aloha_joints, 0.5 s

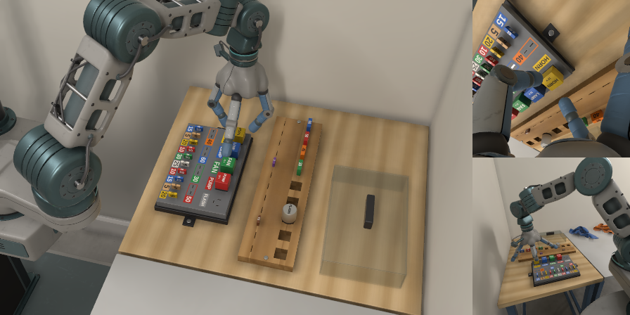R joints 13 -72 33 85 14 69 47, 465 290 886, 0 -16 -99, 100 0 0, 40, tips 0 -29 158, 122 0 140, 0 30 158, -122 0 140. Torso joints 534. Base. Camera 675 -619 1833, -15 64 -75, 97 24 1
[0.235, -1.265, 0.580, 1.480, 0.237, 1.206, 0.813, 0.25, 0.000, -0.029, 0.158, 0.122, 0.000, 0.140, 0.000, 0.030, 0.158, -0.122, 0.000, 0.140, 0.534, 0.000, 0.000, 0.000]

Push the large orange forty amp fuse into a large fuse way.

[0.211, -1.226, 0.571, 1.444, 0.277, 1.249, 0.757, 0.26, 0.000, -0.031, 0.158, 0.123, 0.000, 0.139, 0.000, 0.031, 0.158, -0.123, 0.000, 0.139, 0.534, 0.000, 0.000, 0.000]
